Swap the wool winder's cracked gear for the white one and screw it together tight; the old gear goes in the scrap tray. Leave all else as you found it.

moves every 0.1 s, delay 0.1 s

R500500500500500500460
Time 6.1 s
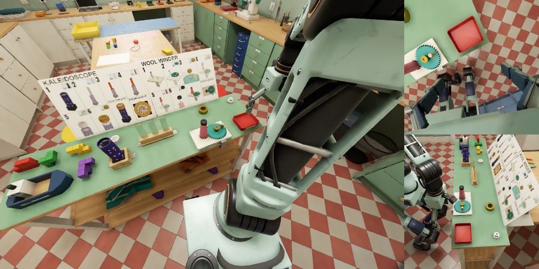C553 R567604356500600499598500520138e532502282

R495500500500506500460
R488500499500516500460
R478501499500527500460
R469501498501538500460
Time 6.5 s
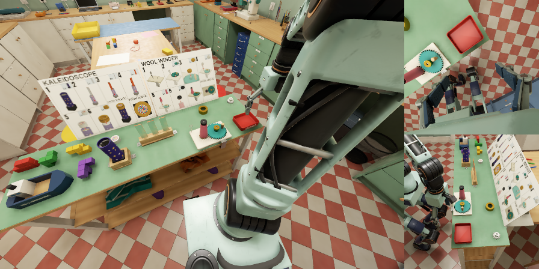C553 R563604356500600499600500503112e531501281

R464501498501544500460
R463501497500547501460
R462502498500549501500
R462502498500548501500
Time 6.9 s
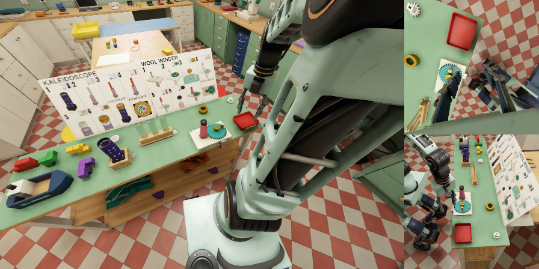C553 R548604355500600500580500440054e528500276

R462502497500548501500
R461501498500549501500
R461501498500549501500
R461502497500549501500
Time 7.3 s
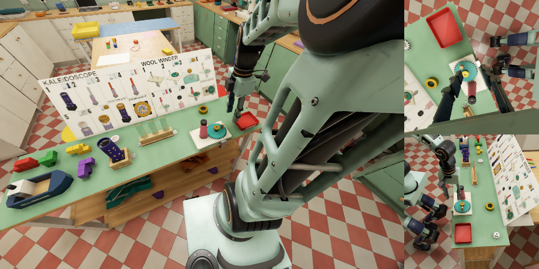C553 R531605354501600500519500402050e526500274

R462502497500549501500
R462501497500549501500
R463501498500548501500
R463501498500547501500
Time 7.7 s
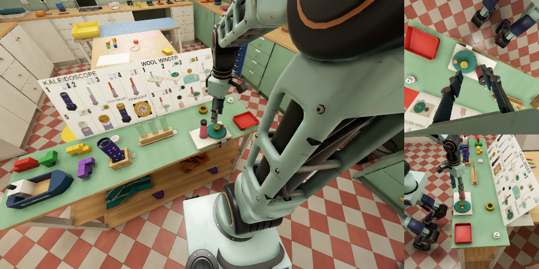C553 R514606353501600500448500414050e525500273

R469501498500539501500
R478501498500529501500
R487501499500518501500
hold
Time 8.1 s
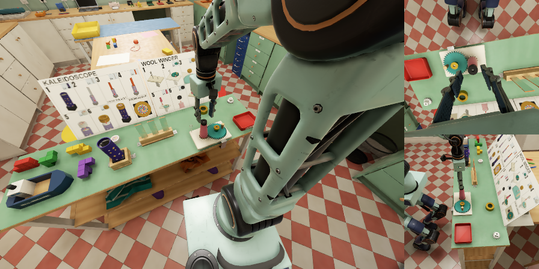C553 R502606353501600500412500453050e523500275

hold
R501501501
R501509503
R501517504
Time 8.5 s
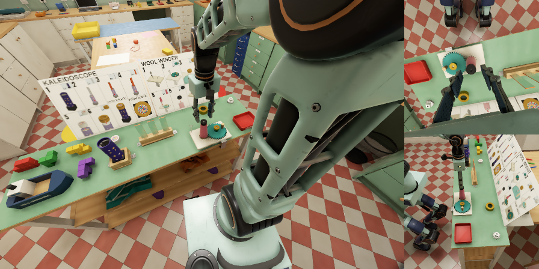C553 R502607353500600500411500455050e523500275

R501520503
R500518501
R500511501
hold
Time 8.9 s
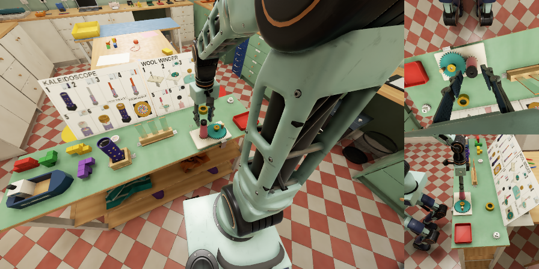C553 R502615354500600499411500455051e522501280

hold
R500500500501500500460
R500500500500500500460
R500500499500500500460
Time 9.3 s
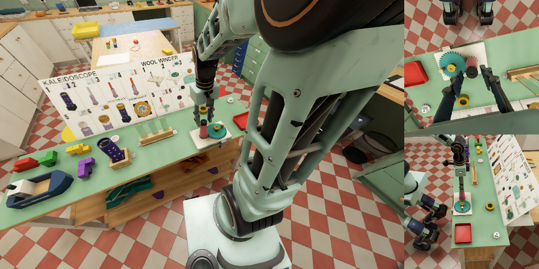C553 R502615354500600500411500455043e521501280

R500500500500500500463
hold
hold
hold
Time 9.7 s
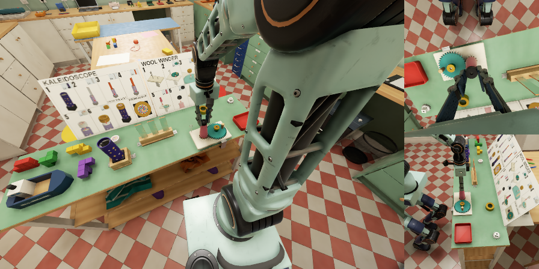C553 R502615354500600500411500455029e521501280

hold
R501500500500495500500
R501500500500489500500
R501500500500478499500
R501500500500467499500
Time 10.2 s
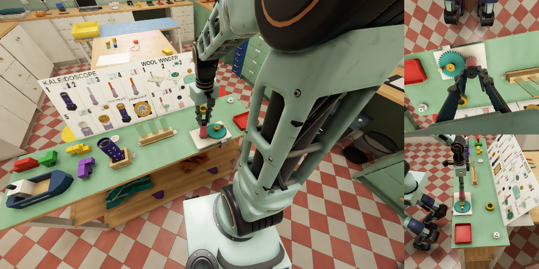C553 R502615354500600500414500449028e522501280

R501500500500455500500
R501500501501445500500
R501500501501441499500
R501500501501441499500
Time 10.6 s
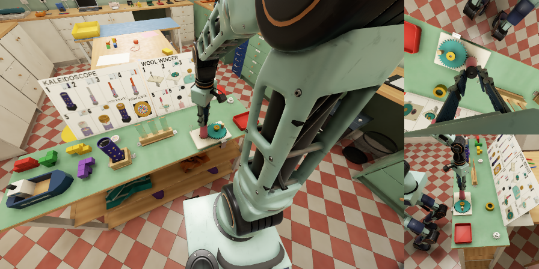C553 R502615354500600500461499408028e522501280

R501500501501441499500
R501500501501442499500
R501500501501441500500
R501500501501440500500
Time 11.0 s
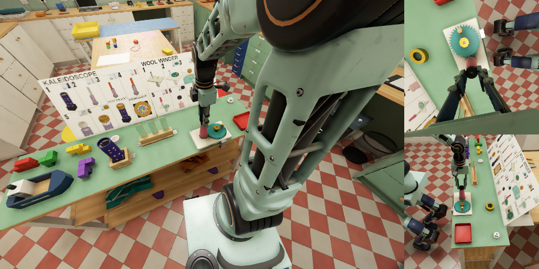C553 R502615354500600499546499411028e522501280

R501500502501440500500
R501500502501441500500
R501500502501440500500
R501500502501440500500
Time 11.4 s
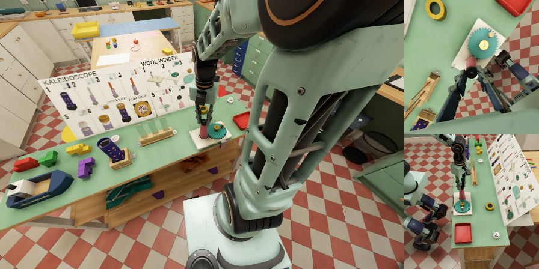C553 R502615354500600499598500480028e523501281

R500500502501442500500
R500500502501441500500
R500500502501440500500
R500500502501441500500
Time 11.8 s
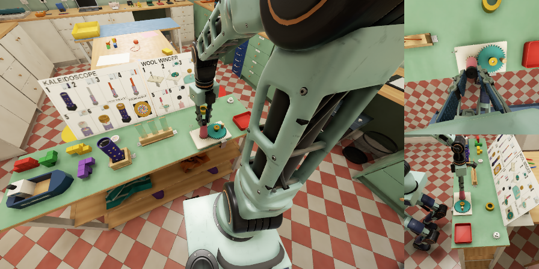C553 R502615354500600499577500563028e523501281

R500500502501440500500
R500500501501441500500
R500500501501442500500
R500500501500441500500
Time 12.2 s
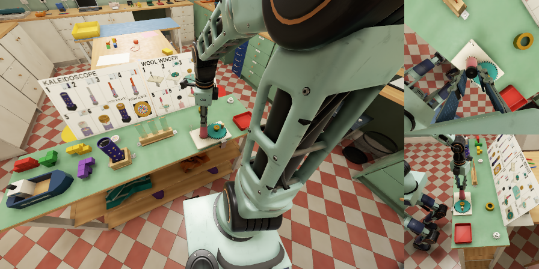C553 R502615354500600500500500600028e523501281

R500500501500442500500
R500500501501441500500
R500500501501441500500
R500500500500445500500
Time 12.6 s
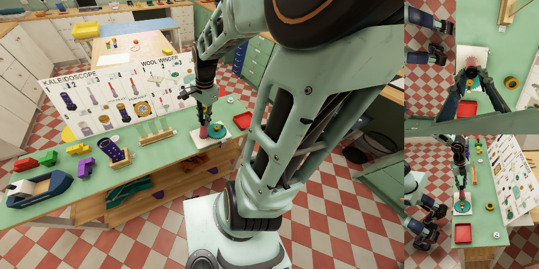C553 R502615354500600500422500563028e524501281

R500500500501464500500
R500500500501482500500
R501500500500489500500
R501500500500491500500
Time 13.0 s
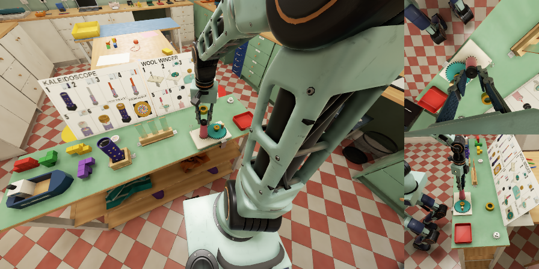C553 R502615354500600500401500510028e524501281

R501500500500491500500
R501500500500491500500
R501500500500492500500
R501500500500492500500
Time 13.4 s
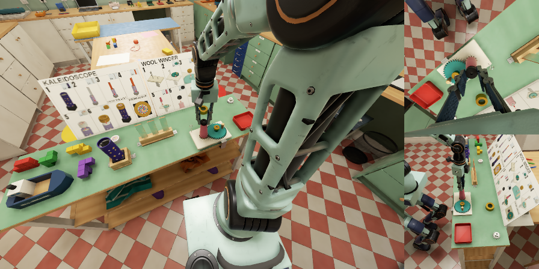C553 R502615354500600500400500496028e524501281

R501500500500491500500
R501501500500491499500e506500503
R501501500500492499500e511501504
R501502500500492500500e516502506
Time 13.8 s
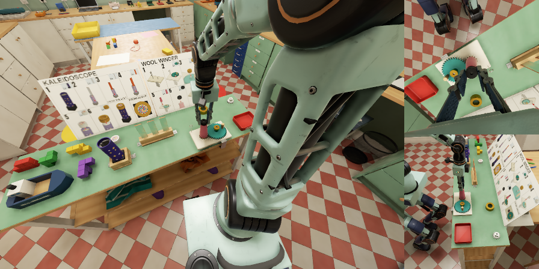C553 R502615354500600500402500482028e525501281

R501501500500490499500e521503508
R501501500500487499500e530505512
R501501500500483500500e539508516
R501501500500481500500e545512519
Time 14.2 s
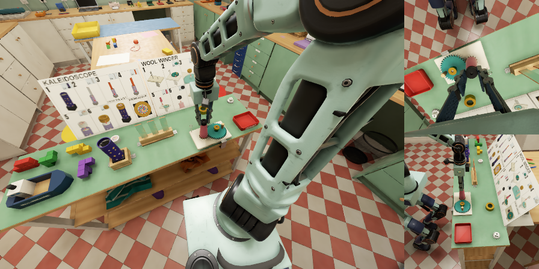C553 R502615354500600500406500467028e534502284

R501501500500480499500e546517521
R501500500500480500500e546521524
R502500500500482500500e541523523
R502500500500489500500
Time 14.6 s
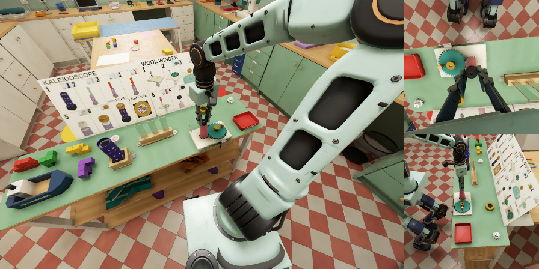C553 R502615354500600500419500441029e554509293

Re508506505
hold
hold
R500500500500500500500
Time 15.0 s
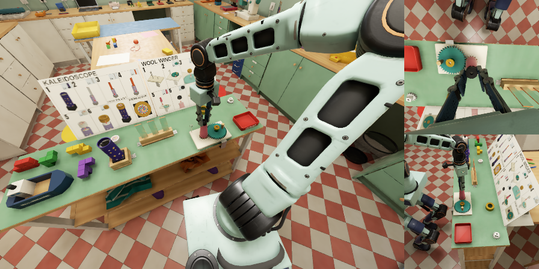C553 R502615354499600500426499433029e561513297

hold
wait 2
R501500500500501500511e503502501
R502500501500506500500e505504504
R502500501500526500500e506505505
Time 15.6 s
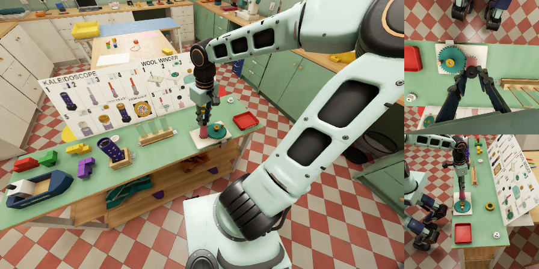C553 R502615354500600500425500434031e561513297

R500500500500546500500
R499500499500556500500
R499500499500557500500
R500500500500556501500
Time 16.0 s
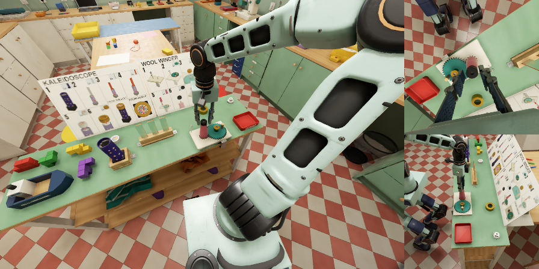C553 R502615354500600500400500498040e557511295

R500500500500556501500
R500500500500556500500
R499500500500556500500
R500500500500556500500
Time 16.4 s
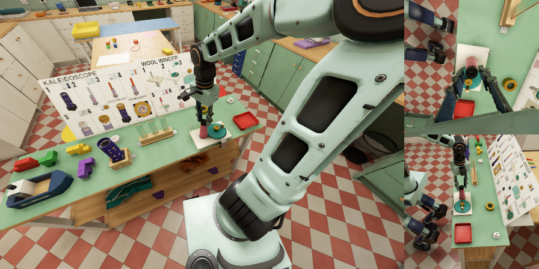C553 R502615354500600500433500574040e543504288

R500500500500557501500
R500500500500556501500
R500500500500557500500
R500500500500557500500
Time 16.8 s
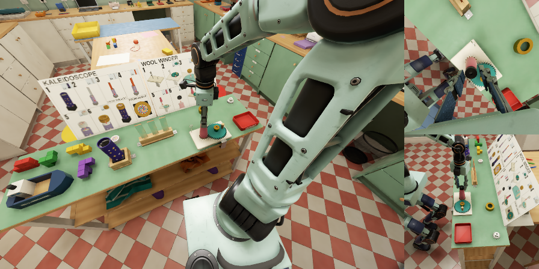C553 R502615354500600500513500599040e535502284

R500499500500557500500
R500500500500557501500
R500500500500558501500
R500500500500557500500
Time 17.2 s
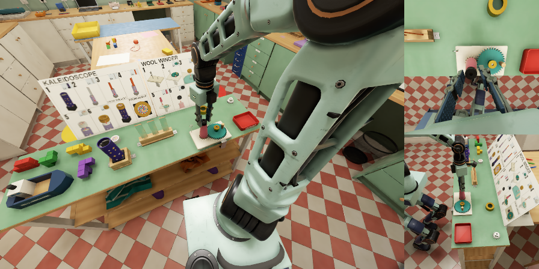C553 R502615354500600500584500554040e531502283

R500500500500557500500
R500500500500557501500
R500500500500557501500
R500500500500558500500
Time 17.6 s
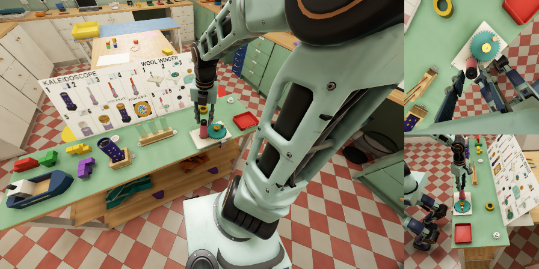C553 R502615354500600500595500470040e529501282

R500500500500557500500
R500500500500556501500
R500500500500556501500
R500500500500557500500e501500500
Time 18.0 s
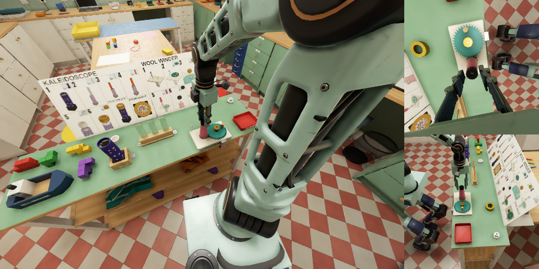C553 R502615354500600500539500408040e527501282

R500500500500556500500
R500500500500558501500
R499500500500558501500
R500500500500557500500
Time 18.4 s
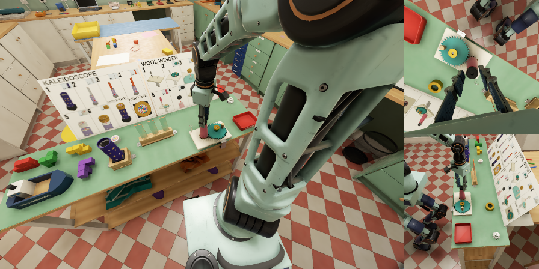C553 R502615354500600500455500411040e527501281

R500500500500552500482
R500500500500534500500
R500500500500514500500
R501500501500503500500
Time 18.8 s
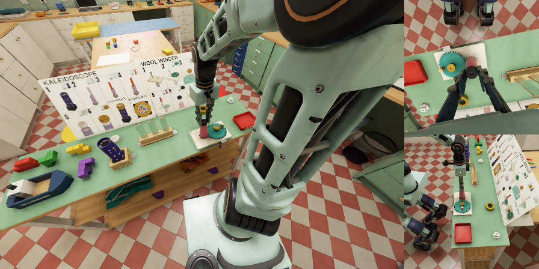C553 R502615354500600500411500454029e526501281

hold
hold
R501500501500475500500
R501500501500451500500
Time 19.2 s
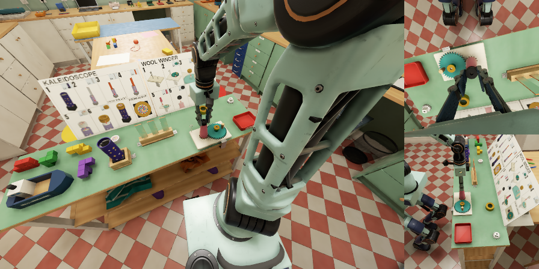C553 R502615354500600500413500452028e526501281

R501500501500442499500
R501500501501442499500
R501500501500442500500
R501500501500442499500
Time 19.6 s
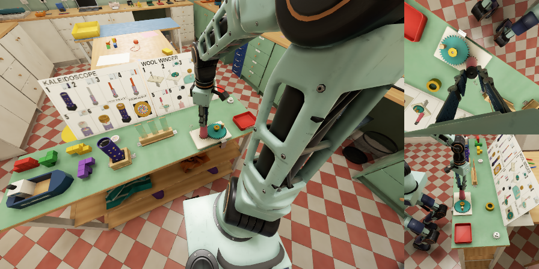C553 R502615354500600500479500402028e526501281

R501500501501441499500e505500500
R501500501501440500500
R501500501500441500500
R501500501500441499500
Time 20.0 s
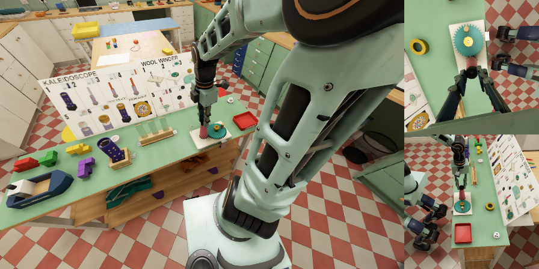C553 R502615354500600500562500421028e528501282

R501500501500441500500
R501500501501442500500
R501500501501443499500
R500500501500442499500
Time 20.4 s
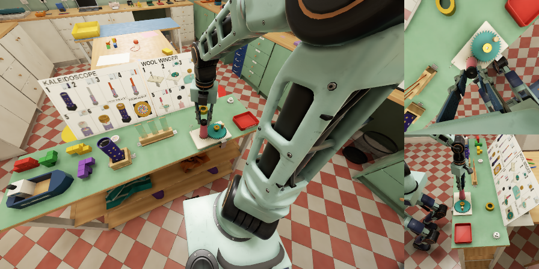C553 R502615354500600500600500496028e529501282

R500500501500441499500e507501503
R500500501501442499500
R500500501500441500500
R500500501500441499500
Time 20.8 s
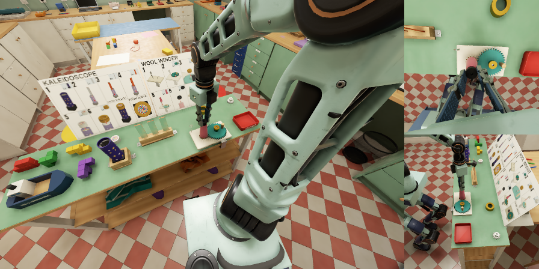C553 R502615354500600500567501574028e531502283

R500500501501442500500
R500500501501442500500e509501502
R500500501501441500500
R500500501501442500500
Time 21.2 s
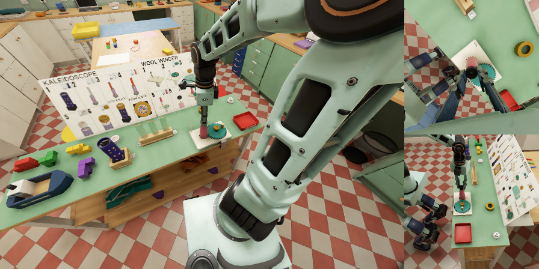C553 R502615354500600499485501599028e534502284

R500500501501444500500e514503505
R500500501501442500500
R500500501501442500500
R500500501500443500500
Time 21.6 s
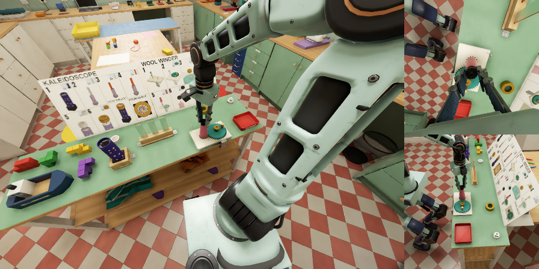C553 R502615354500600500415500552028e540504287

R500500500500443500500
R500500500500442500500
R500499501500442500500
R500499501500446500500
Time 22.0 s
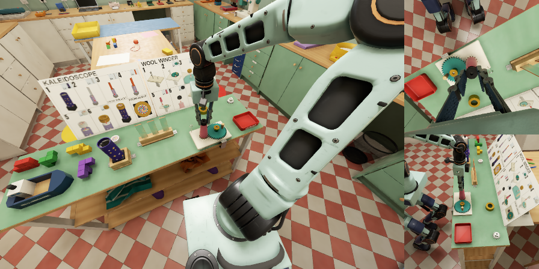C553 R502615354500600500405500468028e552508292

R500499501501467500500
hold
hold
R500499501500500500500
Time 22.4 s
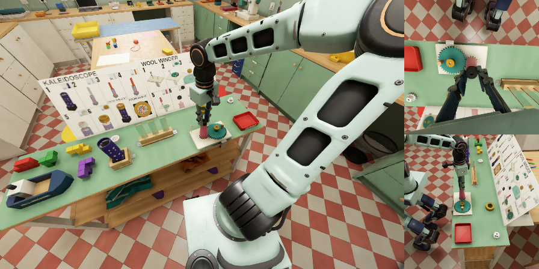C553 R502615354500600500426500433028e561513297

hold
hold
R500500500500500500500
hold
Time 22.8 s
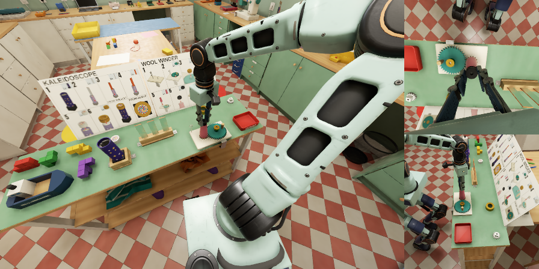C553 R502615354500600499426499433028e561513297

hold
hold
R500500500500502500512e502501501
R500499501500507500500e505504503
R500499501500527500500e506504503
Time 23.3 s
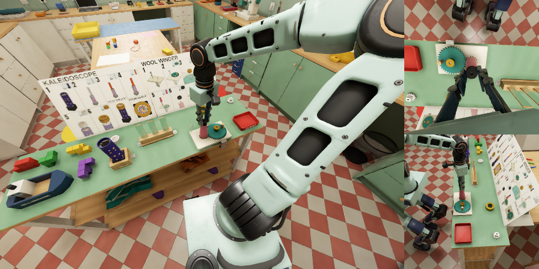C553 R502615354500600500426500433029e561514298

R500500500500547500500e493494495
R501501499500555500500
R500500499500557500500
R500500500500557500500e463481480
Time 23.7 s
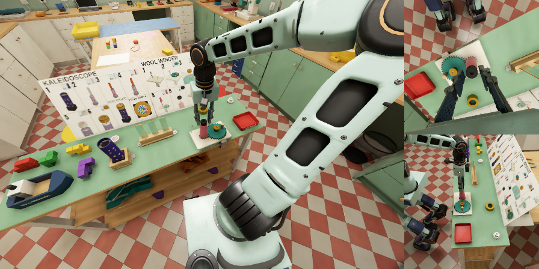C553 R502615354500600500401500486040e558511295

R499500500500557500500
R499500500500556500500
R500500500500557500500
R500500501500557500500
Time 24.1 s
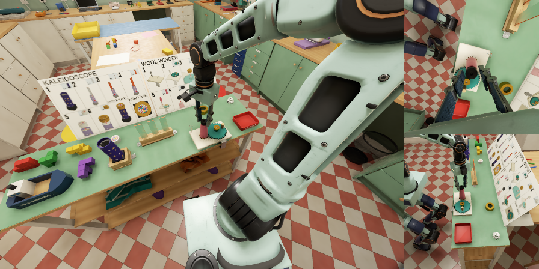C553 R502615354500600500426500567040e543504288

R500499500500557500500
R501500500501556500500
R500500500501556500500
R500500500500556501500
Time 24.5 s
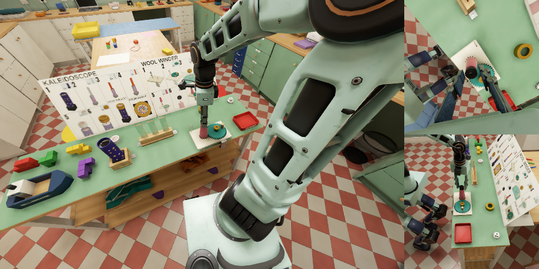C553 R502614354500600500504500600040e534502284

R500500500500556501500
R500500500500557500500
R500500500500557500500
R500500500500558501500
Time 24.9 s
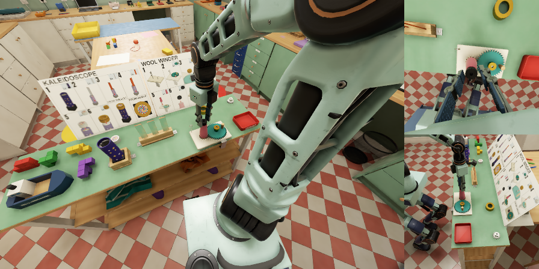C553 R502614354500600500578500563040e531502283

R500500500500557501500
R500500500500557500500
R500500500500556500500
R500500500500557501500e501500500
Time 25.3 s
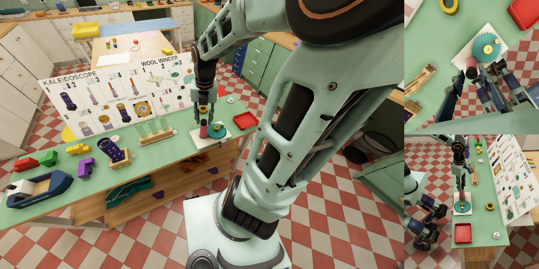C553 R502614354500600500598500481040e528501282

R500500500500556501500
R501500500500556500500
R500500500500558500500
R500500500500558501500
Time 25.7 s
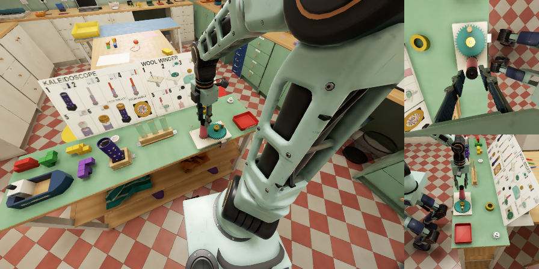C553 R502615354500600500550500413040e528501282

R500500500500557501500
R500500500500556500500
R500500500500558500500
R500499500500557500500
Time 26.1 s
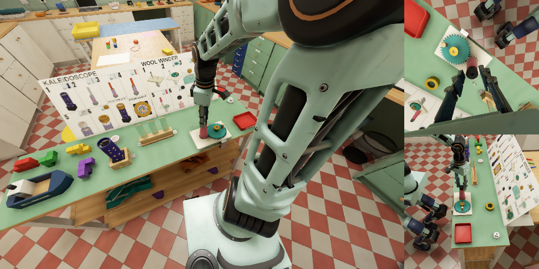C553 R502615354500600500465500406040e527501282

R500500500500554500482
R500500500500533500500
R500500500500513500500
hold
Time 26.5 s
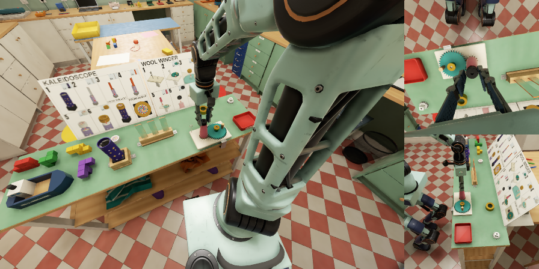C553 R502614354500600500412500452029e526501281

hold
R501500501500476500493
R501500501500452500504
R501500501501442500500
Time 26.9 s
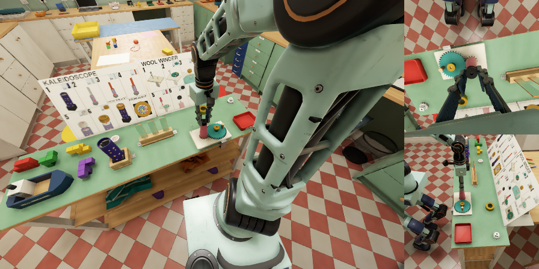C553 R502614354500600500418500443028e526501281

R501500501501442500500
R501500501500442499500
R501500501500442499500e505500502
R501500501501442500500
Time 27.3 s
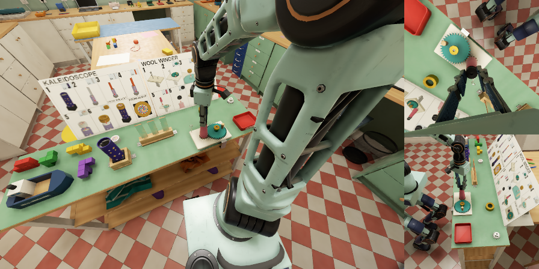C553 R502614354500600499490499400028e526501282

R501500501501442500500
R501500501501441499500
R501500501501442499500
R501500501500441499500
